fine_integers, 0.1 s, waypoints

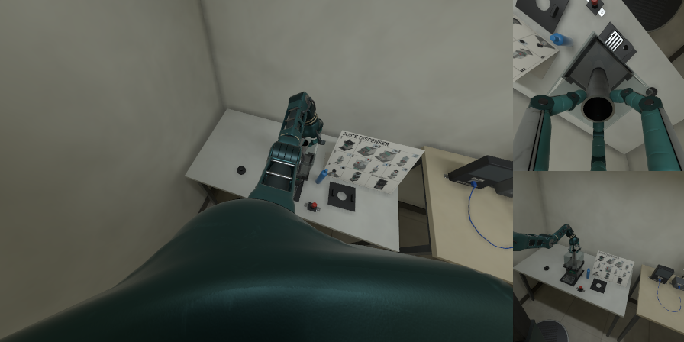R 562 -310 326, 1 0 -100, 30 95 0, 42, tips 0 -30 151, 24 14 151, -26 15 152. Base. Camera 94 -9 992, 47 -7 -88, -15 -99 0
56223,-30980,32637,4708,30969,-53,4230,0,-2958,15120,2450,1414,15144,-2639,1524,15175,0,0,0

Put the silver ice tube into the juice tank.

56176,-31198,32653,5455,30857,-115,2740,-100,-86,13643,-550,-186,13344,668,-980,12775,-30,0,-9
